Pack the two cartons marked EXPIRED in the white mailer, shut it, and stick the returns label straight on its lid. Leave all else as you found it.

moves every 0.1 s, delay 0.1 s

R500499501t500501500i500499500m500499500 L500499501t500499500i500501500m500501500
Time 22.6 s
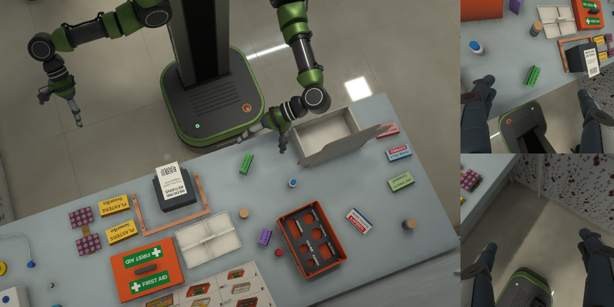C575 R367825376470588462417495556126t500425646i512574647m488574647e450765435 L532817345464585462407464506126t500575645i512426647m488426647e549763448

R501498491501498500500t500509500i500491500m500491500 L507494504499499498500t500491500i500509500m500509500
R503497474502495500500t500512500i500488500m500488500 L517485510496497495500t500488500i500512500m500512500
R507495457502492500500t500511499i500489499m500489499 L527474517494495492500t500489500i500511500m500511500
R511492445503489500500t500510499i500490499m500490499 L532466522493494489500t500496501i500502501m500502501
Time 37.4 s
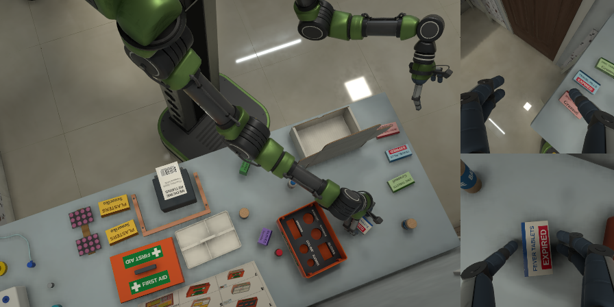C575 R617856287525590465428494431061t500460646i512538646m488538646e519784339 L671821390546584471441505419103t500560645i512440646m488440646e576799444

Rt500512500i500488500m500488500 L528504475
Rt500502499i500499500m500499500 L528504473
Rt500504498i500498499m500497499 L522502479
Rt500507498i500496499m500494499 L514500485
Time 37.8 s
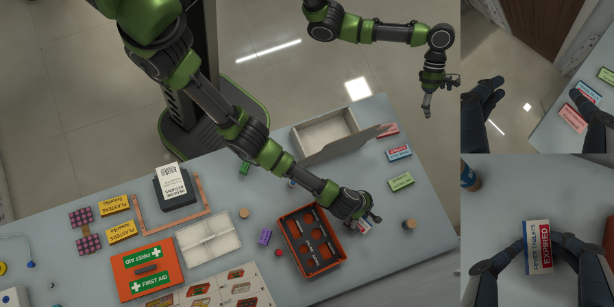C575 R616856288525590465428493431041t500470646i512528647m488529647e518784340 L680823382546584471441505419103t500560645i512440646m488440646e585794440

Rt500508498i500494499m500493499 L506499492
R498496500m500492499
R498484501t500507499i500495499m500491498
R498470503t500507499
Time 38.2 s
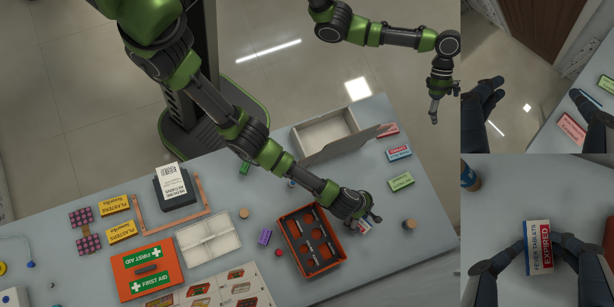C575 R616856288525590465428493431038t500472645i512526646m488529647e518784340 L684824378546584471441505419103t500560645i512440646m488440646e588791438

R496456505t500508499m500490498
R493449507t500505499i500499500m500492498
R488443506
R482440504501500500500t500506499i500498500m500491498
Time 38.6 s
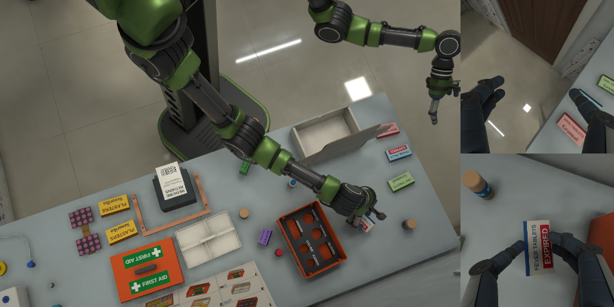C575 R615843289525590465428494431037t500473645i512524646m488529646e515788342 L684824378546584471441505419103t500560645i512440646m488440646e588791438

R473441498t500507498
R464444493i500497499m500490498
R457448490501500500500t500508498
R453452490
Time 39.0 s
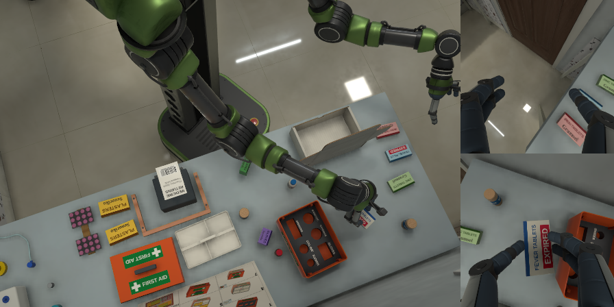C575 R607822289526590466428494430037t500473645i512524646m488529646e510791343 L684824378546584471441505419103t500560645i512440646m488440646e588791438

R453457492500500500500
R456464495
R466473497499500501500
R477483499
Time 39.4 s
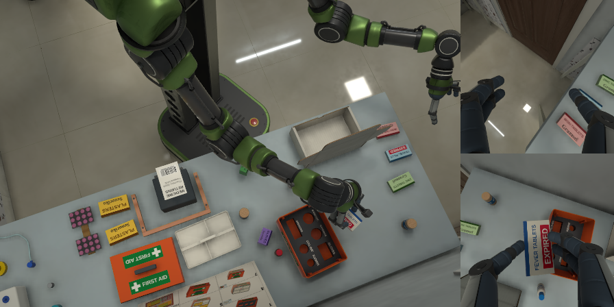C575 R591807287526590466428495430037t500473645i512524646m488529646e504794342 L684824378546584471441505419103t500560645i512440646m488440646e588791438

R488491500
Rt500505500i500499500m500492499
hold
Rm500492498
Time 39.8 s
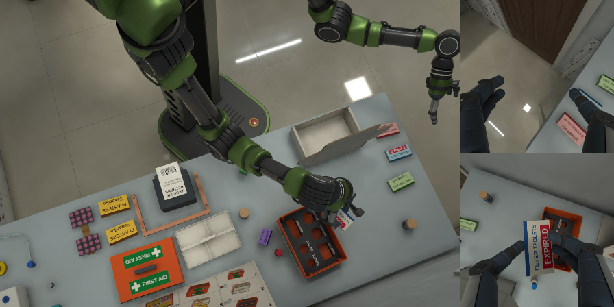C575 R586802287525590466429494430037t500472645i512524646m488529647e502795342 L684824378546584471441505419103t500560645i512440646m488440646e588791438

Rt500504499i500499500m500493498
Rt500503499i500501500
Rt500504499i500500501 B497504495
Rt500503499i500499500m500494499 B493512487
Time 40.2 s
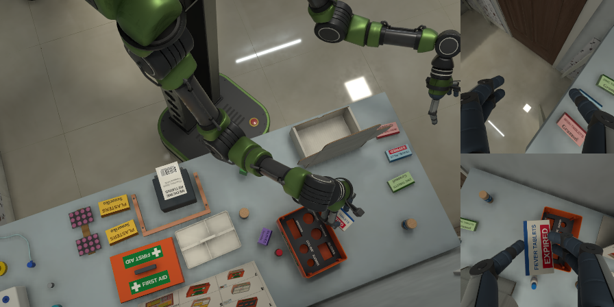C575 R586802287525590466428494430037t500472646i512524646m488529647e502794342 L684824378546584471441505419103t500560645i512440646m488440646e588791438

R498499501m500495499 B488522477
B484531469
B480539461
B476545454
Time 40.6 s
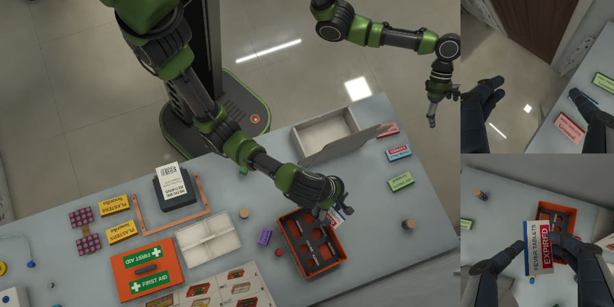C575 R578803289523591464424494435038t500471645i512524646m488528647e499795350 L682823375545584469436505423103t500560645i512440646m488440646e591791441

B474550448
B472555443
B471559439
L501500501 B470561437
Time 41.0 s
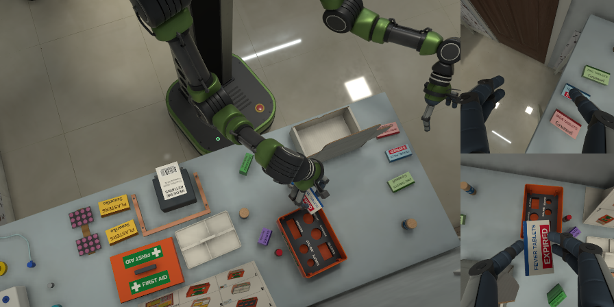C575 R563802300518590461415494447038t500471645i512524646m488528647e493794373 L679823369539584462425505434103t500560645i512440646m488440646e598791448

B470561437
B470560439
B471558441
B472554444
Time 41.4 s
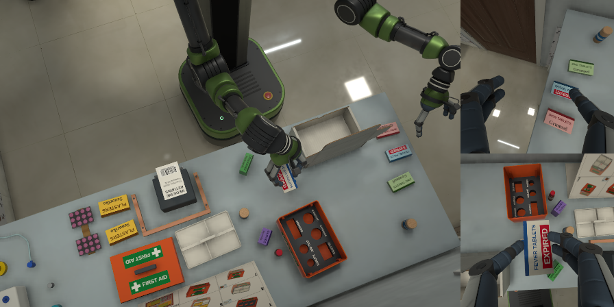C575 R546802317510590458407494464037t500472645i512524646m488528646e491794400 L673823363531584455414505449103t500560645i512440646m488440646e609791455

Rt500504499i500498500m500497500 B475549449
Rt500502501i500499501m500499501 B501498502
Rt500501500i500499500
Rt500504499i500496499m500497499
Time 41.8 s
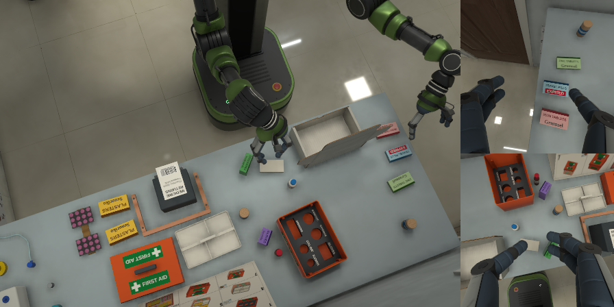C575 R539801331504590457403493476029t500476645i512523646m488523646e493794419 L670823360525584451408504460103t500560645i512440646m488440646e616791458

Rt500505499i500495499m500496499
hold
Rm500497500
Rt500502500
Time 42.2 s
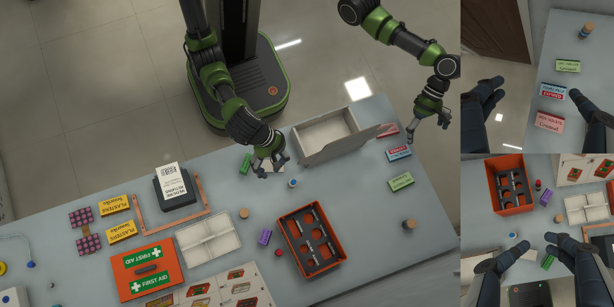C575 R537804320507591459404495472022t500481644i512519646m488520645e492794411 L667824356529584454410506456103t500560645i512440646m488440646e613791456

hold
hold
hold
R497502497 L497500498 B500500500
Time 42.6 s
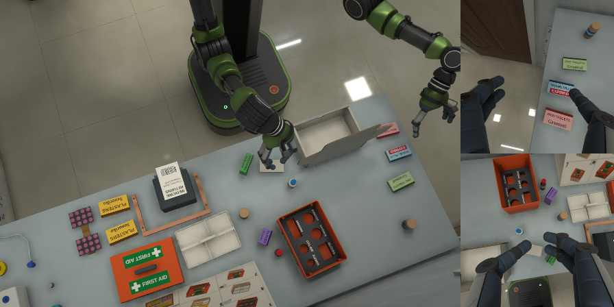C575 R541802326506590457404493472019t500482644i512518645m488518645e493794413 L672823361527584453410504456103t500560645i512440646m488440646e614791457

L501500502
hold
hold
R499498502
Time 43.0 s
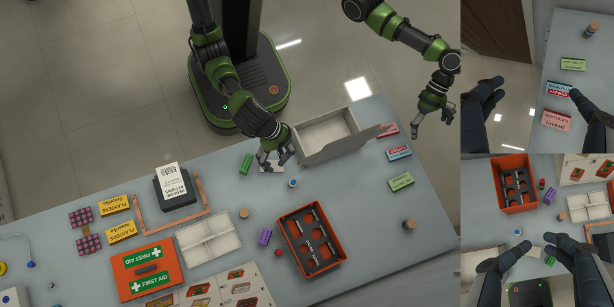C575 R541803325506590458404494472018t500482644i512518645m488518645e493795413 L671824360528584453410505456103t500560645i512440646m488440646e614791457

R498500500 Li500501500m500501500
R496509501498494501500t500497500i500503500m500503500 L490506494500502500500
R494521502495486503500t500488501i500511501m500511501 L479516488500506500500
R493532506493478504500t500480501i500518501m500518501 L468526482500509500500
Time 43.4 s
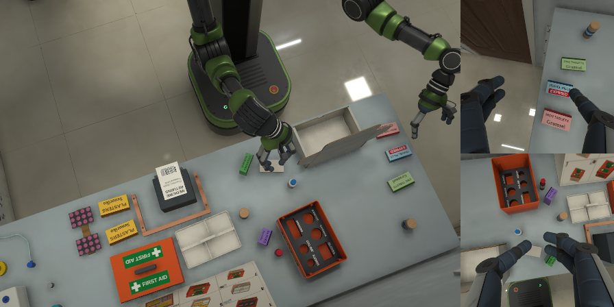C575 R541803325507590457405493470019t500482644i512518645m488519646e492795413 L670824360527584453410505456102t500560645i512441646m488441646e614791457

R493538508492474503500t500482501i500517501m500517501 L463532479500510500500
R494540511491472502500 L470535481500508500500
R495540514491471501500 L482535485500505499500
R497539518491471499500 L494534489
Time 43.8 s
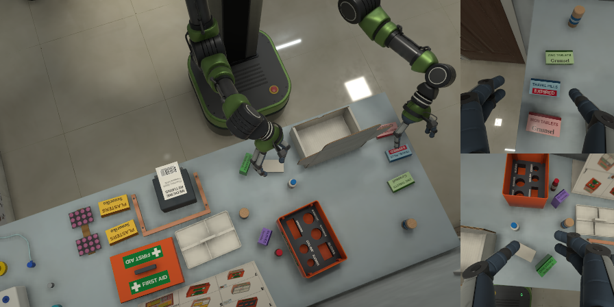C575 R539815327516586452418485445057t500462645i512536647m488537647e488798419 L659835353522584450406505466102t500560645i512441646m488441646e610791455

R499538521491471497500 L499535491499501500500
R501537521493472496500 L502530494
R503537521495472495500 L502522496
R505536515499473496500 L501512498500500500500
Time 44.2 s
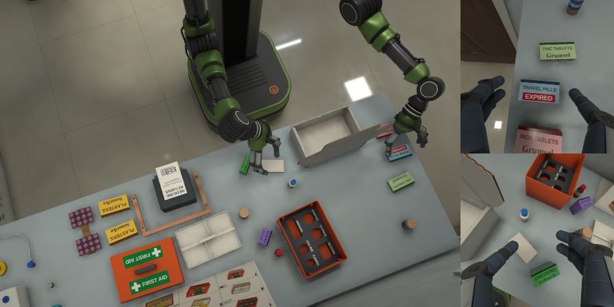C575 R539829334535581452441479422060t500461645i512538647m488538647e484802427 L658848349521584450405505468102t500560645i512441646m488441646e611789452

R507535507503475497500
R508534500507477499500
R509533497509479500500
R508527497508482500500
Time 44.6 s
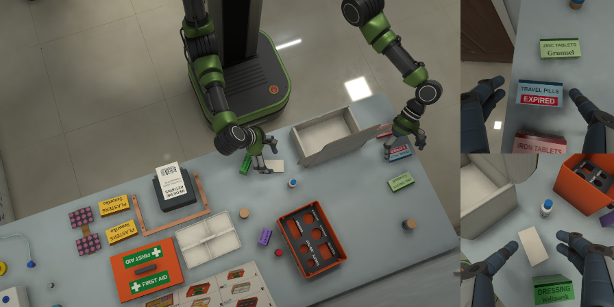C575 R542843337552579468468483407060t500461645i512538647m488538647e484800422 L658851348521584450405505468102t500560645i512441646m488441646e612788451

R506519499506487500500
R503510501504492500500
hold
hold
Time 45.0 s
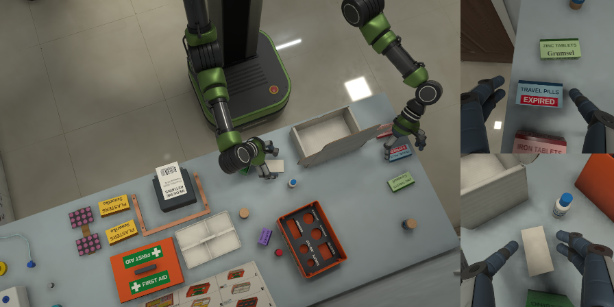C575 R544851337556581485486491401060t500461645i512538647m488538647e487795411 L658851348521584450405505469102t500560645i512441646m488441646e612788451

hold
hold
R499505500499500501500t500502500i500498500m500498500 L499505499t500498500i500503500m500503500
R498511500499499501500t500510500i500490500m500490500 L497511499t500489500i500511500m500511500
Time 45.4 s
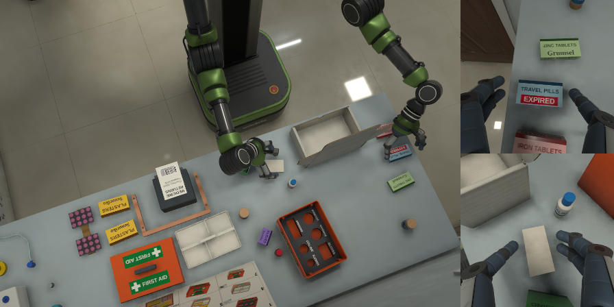C575 R544851337556581486487492401060t500461645i512538647m488538647e488794410 L658851348521584450405505468102t500560645i512441646m488441646e612788451

R498513501t500512500i500488500m500488500 L497513499500501500500t500487500i500513500m500513500
R499511501t500512500i500488500m500488500 L498511500t500488500i500513500m500513500
R499506501t500502500i500498500m500498500 L499506501t500498500i500502500m500502500
Rt500504499i500498499m500496499 Lt500496500i500502500m500503500
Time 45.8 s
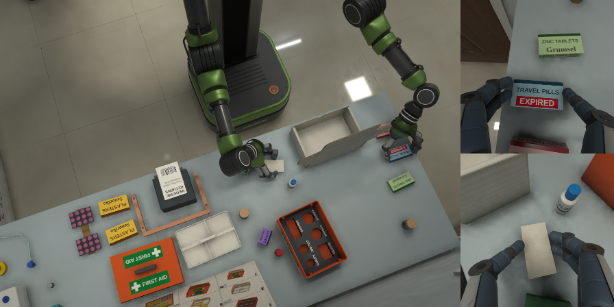C575 R544855337556582486488491401039t500471646i512526647m488529647e488794410 L658855348521584449405505469078t500549645i512455646m488452646e613787449

Rt500507498i500497499m500493498 Lt500495501i500501501m500504501
Lt500491500i500505500m500507500
Rt500508498i500495499m500491498 Lt500491500i500506500m500508500
R499499500500501500500 L500500502t500490500i500505500m500509500
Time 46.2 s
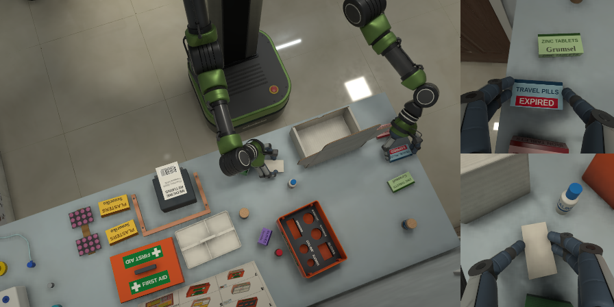C575 R544855337556582486488491401037t500472645i512524646m488529647e488793410 L658855348521584449405505469076t500548645i512457647m488452646e613787449

R498487500498504500500 L502488504m500510500
R496473501496508500500 L504474507i500502500
R494458503493514500500t500508499i500499500m500490498 L508459511t500490500i500504500m500513500
R492451506491519500500 L509450516t500501500i500498500m500500501
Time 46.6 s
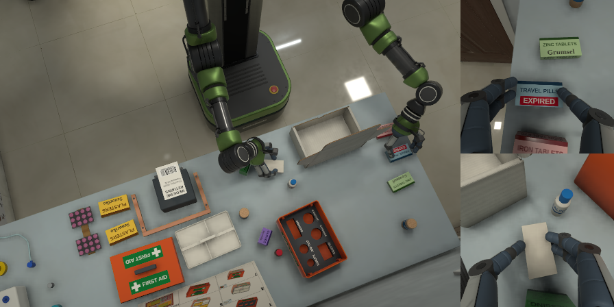C575 R543850336555581480482488402035t500473645i512521645m488529647e487795413 L659850349521584450405505469062t500540645i512461647m488460646e613788451

R494450511491524501500 L510443519500499501500m500497500
R497459513493523501500 L508450517501498502500t500504500
R499476509496515501500 L506469510
hold
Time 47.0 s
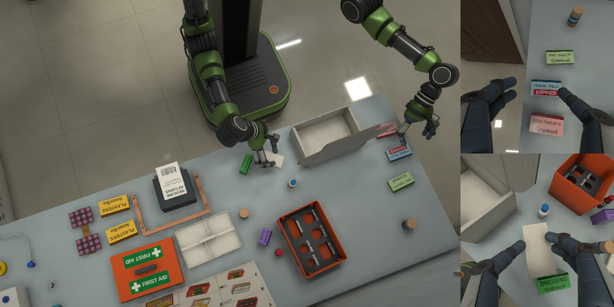C575 R541834339545579459457479412035t500473645i512520645m488529647e484802427 L662832355520584450405504468066t500542645i512459647m488459647e612790455

L500498500
hold
hold
hold
